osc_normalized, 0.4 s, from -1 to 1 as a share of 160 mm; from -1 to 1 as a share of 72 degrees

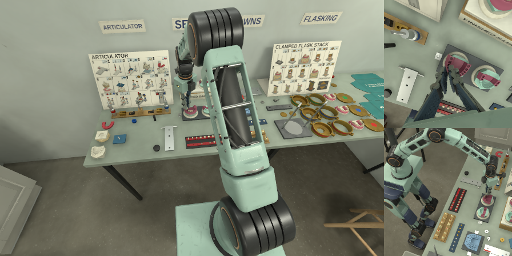R 611 90 83, 0 0 -100, 64 -77 0, 7. Base. Camera -6 127 675, 61 -7 -79, -11 -99 0

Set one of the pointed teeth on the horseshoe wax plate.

[0.006, 0.000, -0.054, 0.000, 0.000, 0.000, 0.88, 0.000, 0.000, 0.000]
